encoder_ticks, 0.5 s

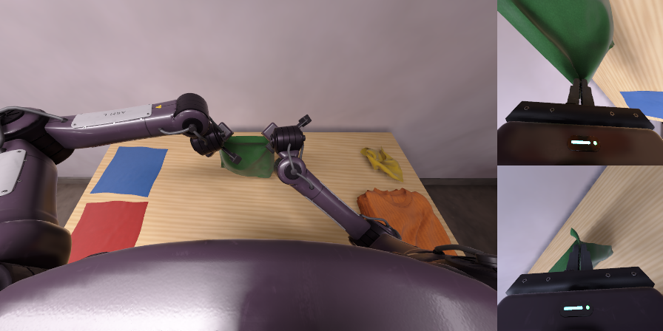R joints 19 21 -46 117 44 -88 51, 533 -97 1113, 64 -1 -77, -54 -71 -45, 2. L joints 83 38 -92 115 -74 -46 25, 533 103 1115, 64 0 -77, -54 71 -45, 3. Torso joints 898. Base. Head 0 58. Camera 125 0 1594, 53 0 -85, 0 -100 0
2263,2289,1526,3385,2544,1052,2626,2,2989,2481,1007,3353,1204,1520,2334,3,898,0,0,2048,2048,2709

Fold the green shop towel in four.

2264,2289,1526,3385,2545,1052,2627,2,2989,2480,1007,3353,1203,1519,2336,6,898,0,0,2048,2048,2709
